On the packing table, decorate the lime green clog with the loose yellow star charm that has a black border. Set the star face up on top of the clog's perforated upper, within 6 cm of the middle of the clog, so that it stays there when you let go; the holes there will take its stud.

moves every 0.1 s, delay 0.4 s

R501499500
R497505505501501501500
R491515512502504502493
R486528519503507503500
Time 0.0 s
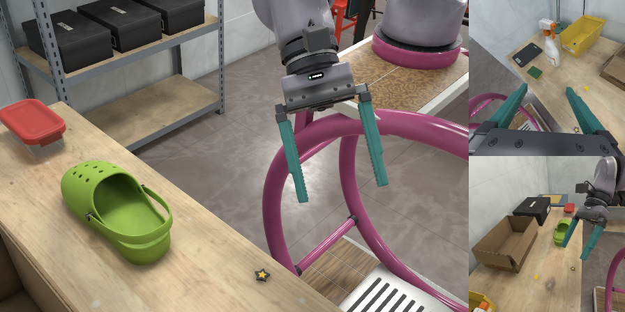C538 R532593350521568430404528499080e566475434

R484537522504509504484
R483545524505511505500
R482548524506513506474e494519476
R483550523506513507500e498523469
R484551522506513507465e501528464
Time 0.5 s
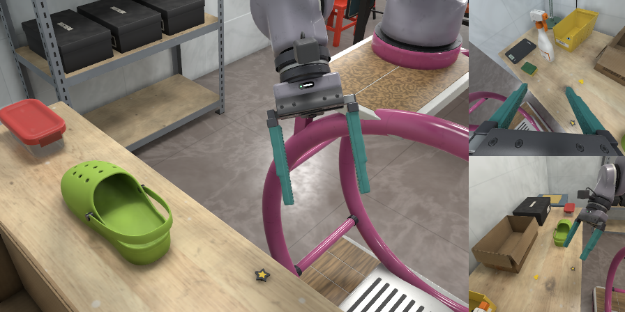C538 R528601355514571431403525506080e565476432

R485552521506514507500
R486552518506514507491
R487551514506513507500
R488548511505511506500
R492540506504509505500
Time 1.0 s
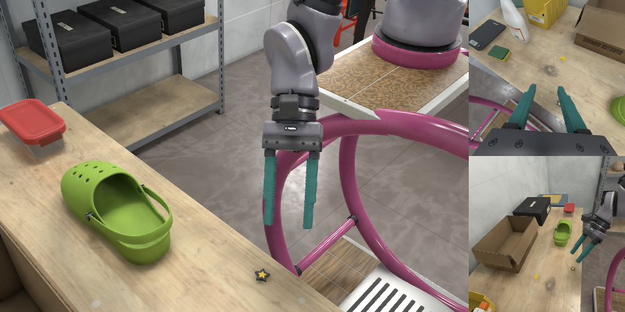C538 R519627367492578437405514529045e561487420

R495532503503507503500
R497520500502504502500
R498509499
hold
hold
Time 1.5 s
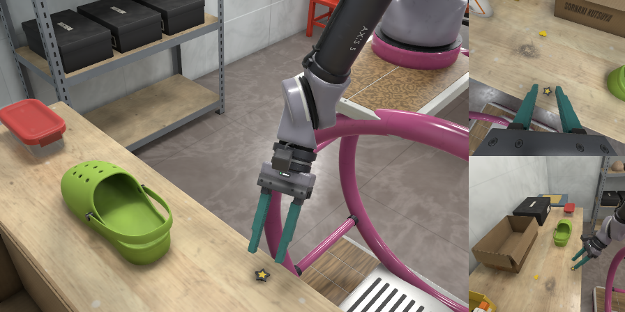C538 R513651373474581448412502547036e564507400

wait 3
R501499500
hold
hold
R501500500
R500506499e503509494
R499513498e501515491
R499514498e496515493
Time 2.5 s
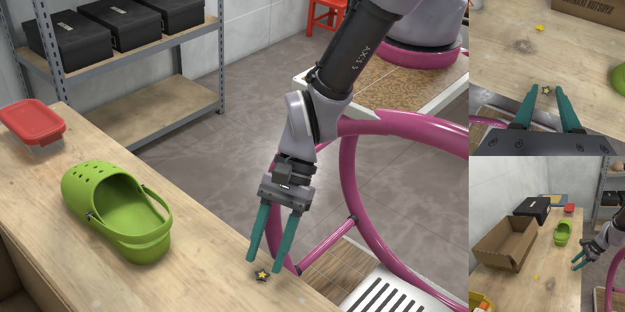C538 R512655372472581449413500549036e565513396

R500511499e492509498
R501506500e494505500
Re497502500
hold
R500499500500500500494
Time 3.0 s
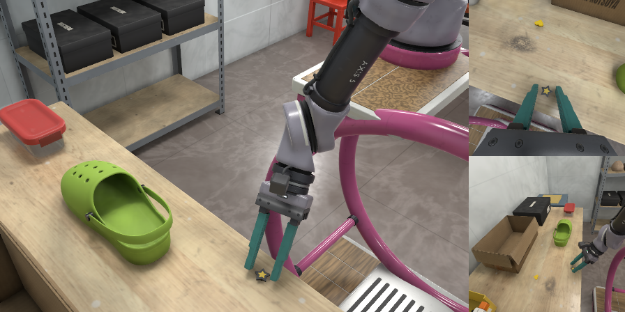C538 R512660372472581449413500549036e564518393

hold
hold
hold
hold
R501499500500500500494
hold
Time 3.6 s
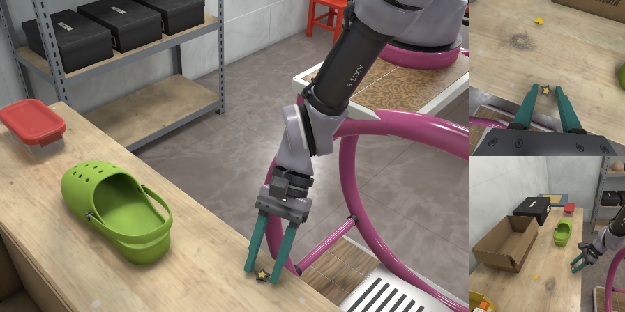C538 R511661372472581449413500549036e563518393

R501499500500500500494
hold
hold
hold
hold
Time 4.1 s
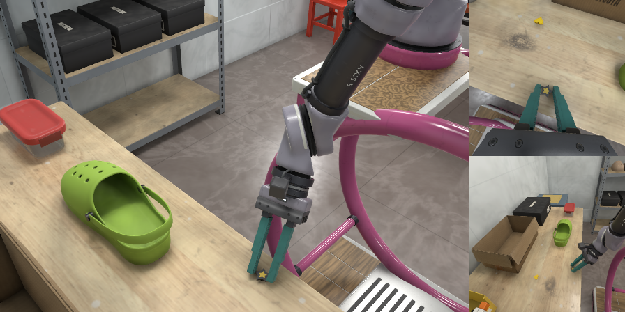C538 R511661372472581449413500549024e563518393

R499488501
R497477503500501500500
R490466507499502500500
R482462511499504499500
R471460516498507497500
R465463521498508496500
R459468524498509496500
R456473525498510496500
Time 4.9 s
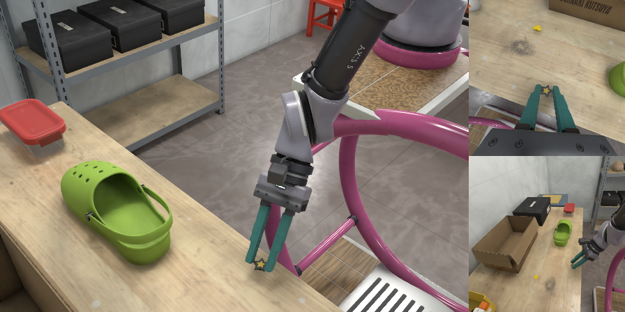C538 R510653373471581449414500550024e563511398

R454477527497511496500
R453480527497511495500
R452484528497511495500
R451486528497511496500e472497531
R451490528497511496500e474501528
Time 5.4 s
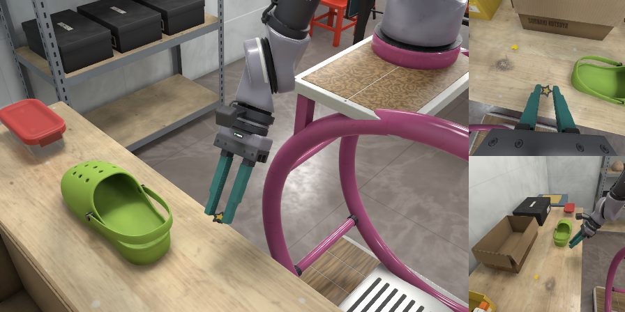C538 R491636383468581451422507562024e551495416

R450492528498511496500e473504527
R450495528498510496500e472508526
R451498528497510496500e473511522
R455503526497509497500
R461508522498507498500
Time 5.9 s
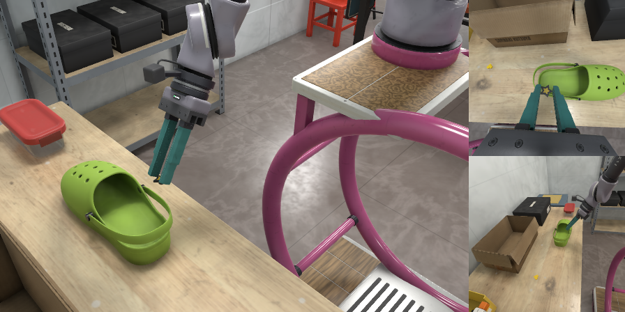C538 R466628397466581453437517575024e536492434

R472511514499504499500
R483514508
R494510503
R499504501
hold
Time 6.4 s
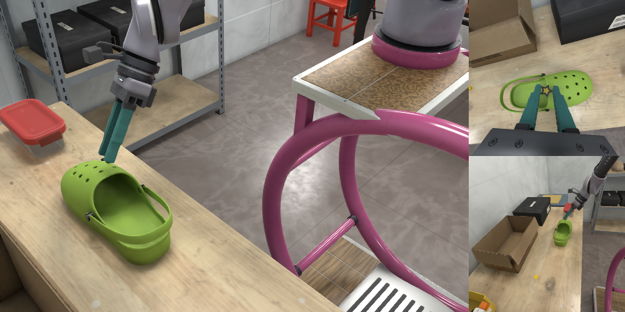C538 R442629411464582455451524584024e522498444

hold
hold
R501501500
R502503500
R502504499
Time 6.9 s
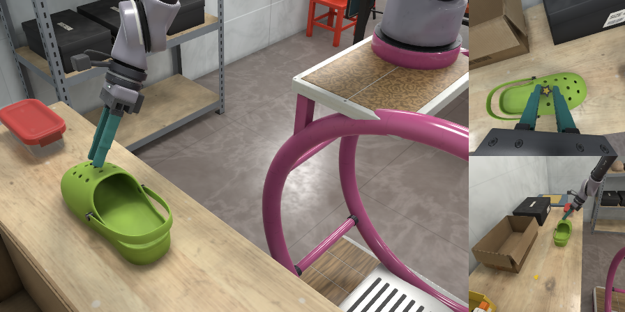C538 R437633413463582456452524584024e518503445

R502503499
R502503499
R502503499
hold
R501500500
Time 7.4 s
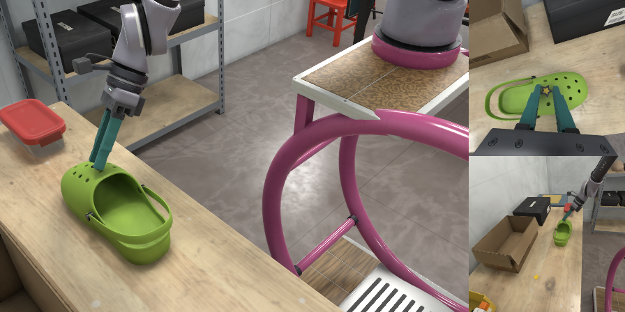C538 R438635413463582456452524584024e518504444

hold
hold
R501500500501500500510
hold
hold
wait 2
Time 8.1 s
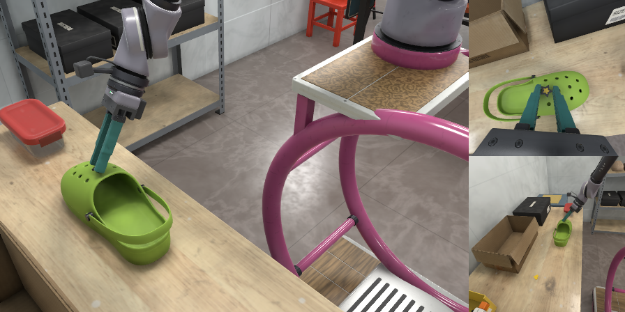C538 R438636412463582456452524584024e517505444

hold
R501496500500499498500
R500490501502499496500
R499487502504498492500
R500488501507496488500
R501493503509495484466
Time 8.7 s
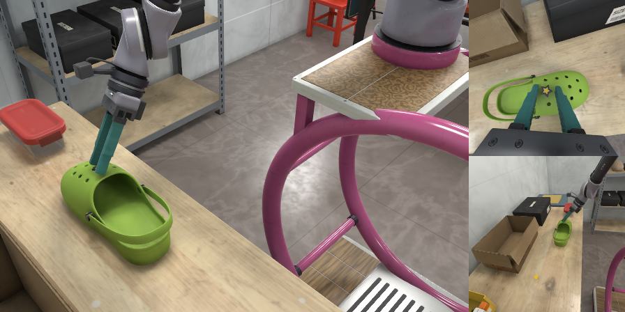C538 R438637412463582456452524585034e517505444

R502496501510495483500
R503499502510495483500
R503499501509495483500
R503500502509495483500
R503501501510495483500
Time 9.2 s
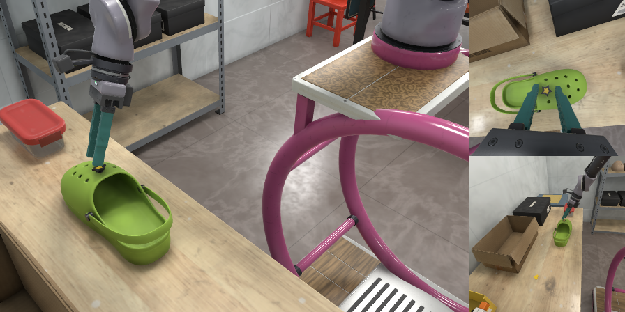C538 R438632413480590462451525584034e519505440

R503501500508496487500
R502500501504498493500
hold
hold
hold
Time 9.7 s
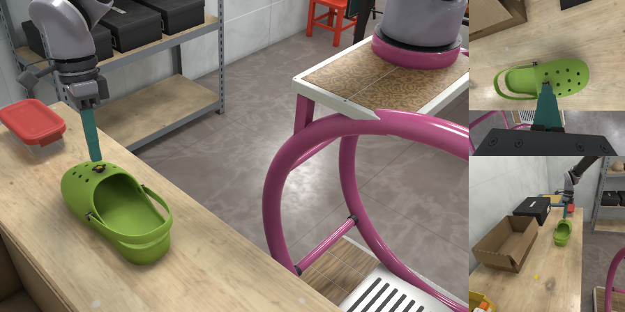C538 R439633414513597479452525584000e513522432

hold
R501501498
R501504497
R502506497
R502505498
R503505499
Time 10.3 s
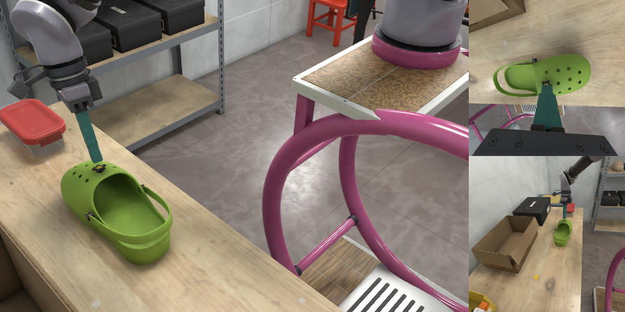C538 R439633414517597481452525584000e512523432

R502505499
R502506499
R503508498
R503511498
R504513498
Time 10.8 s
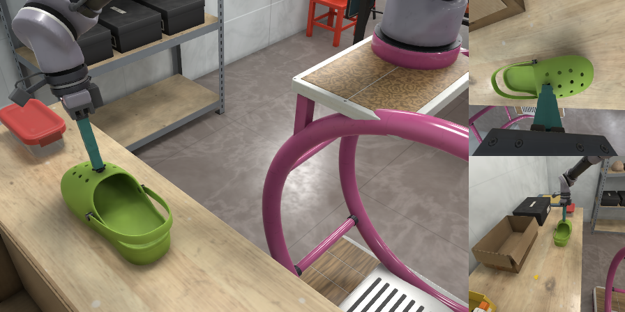C538 R439636413517597481452525584000e512525431

hold
hold
R504513497
hold
hold
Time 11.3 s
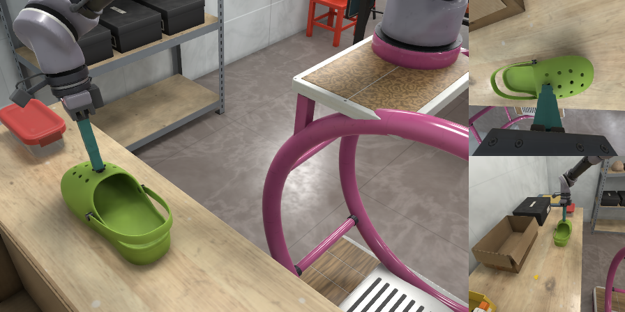C538 R439636413517597481452525584000e512525431

R504513497
R504512497
R504511497
hold
hold
R503505498
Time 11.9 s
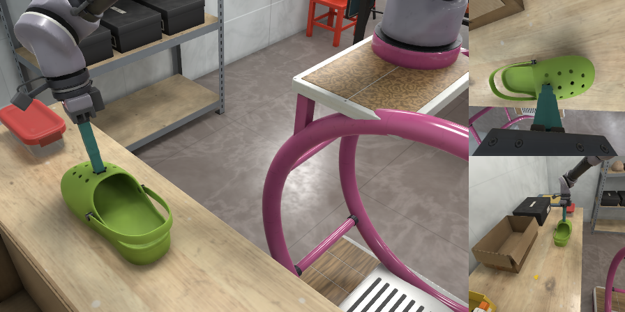C538 R439637413517597481452525584000e512526431

R502498500500500500510
R502488502499501504507
R500479504499502508527
R500475505498503513500
R500477505498503516540
R502479506497504517540
R503480506498504517540
R505481506498504518540
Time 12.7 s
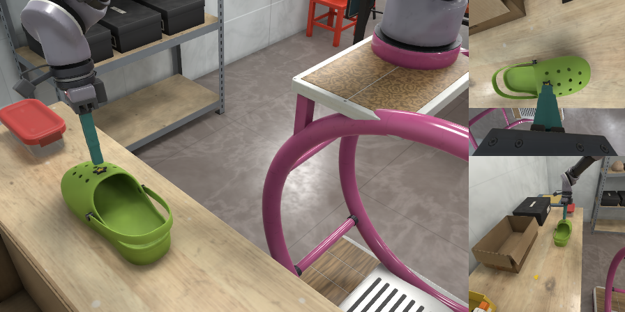C538 R439632413510597480452522585000e514520431

R508482505498503518536
R511483507497504517500
R512484508498504515500e516469523
R509489506499503510500e510480516
R505495503500501504500
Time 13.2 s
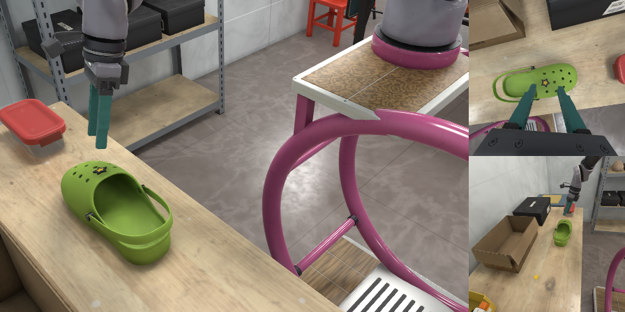C538 R440623416479595476452511587044e527502433

R501499500
hold
hold
hold
hold
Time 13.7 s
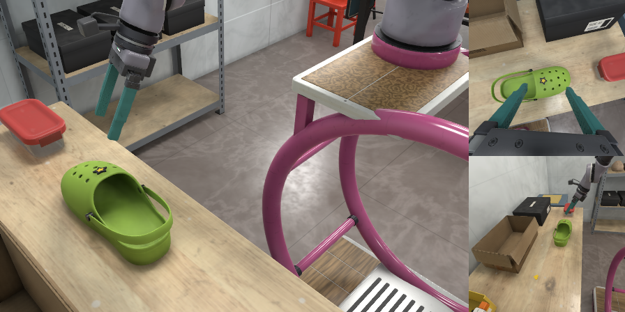C538 R444618419461589475454505589080e534489441

hold
hold
hold
hold
hold
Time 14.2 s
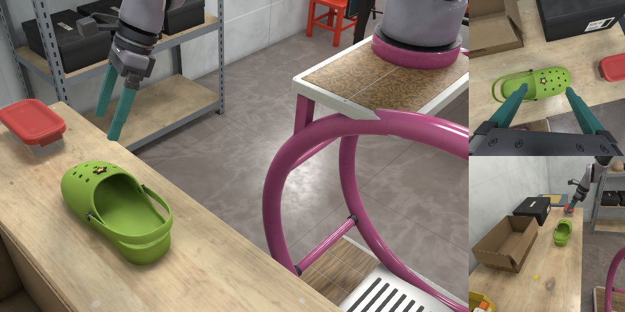C538 R444618419461589475454505589080e534489441

hold
hold
hold
hold
hold
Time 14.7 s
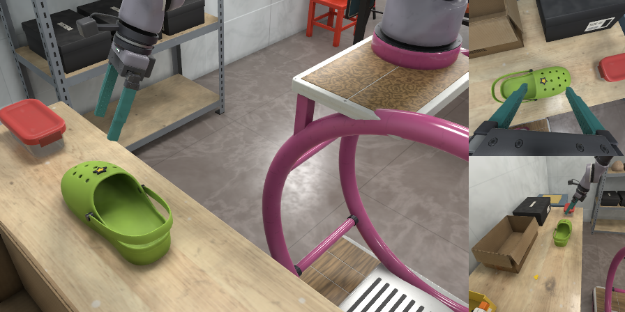C538 R444618419462589475454505589080e534489441

done
